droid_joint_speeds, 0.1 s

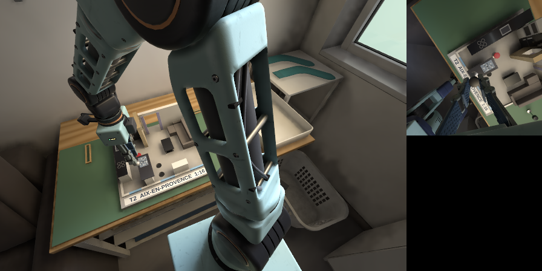R joints -23 16 10 117 -2 47 -44, 378 219 219, 0 1 -100, 98 -21 -1, 23. Torso joints 379. Base. Camera -9 107 729, 58 -22 -78, -36 -93 0

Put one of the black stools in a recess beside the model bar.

[0.40, -0.04, 0.00, 0.34, 0.00, -0.29, -1.02, 1.00, 0.000, 0.000, 0.000, 0.00]
